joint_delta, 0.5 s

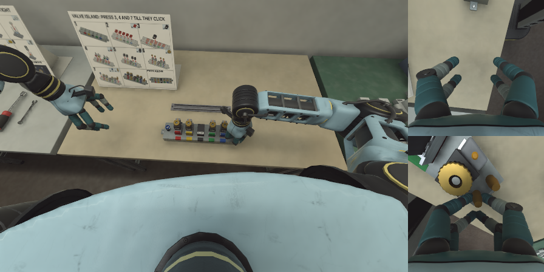R joints 54 50 -78 131 -116 101 -48, 314 -162 58, -4 -13 -99, 59 -80 8, 10, tips 19 -11 130, 19 15 130, -19 5 130, -19 -5 130. L joints 100 87 -101 119 101 -82 31, 388 321 166, 0 -22 -98, -100 2 0, 58, tips 19 37 131, 19 -37 131, -19 -36 131, -19 37 131. Torso joints 716. Base. Camera 111 -5 572, 39 -4 -92, -9 -100 0

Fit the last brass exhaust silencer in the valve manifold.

R494500493494489492497490t500515493i500477488m500478487r500522486 L500500500500500500500501t500500500i500500500m500500500r500500500 B500500500
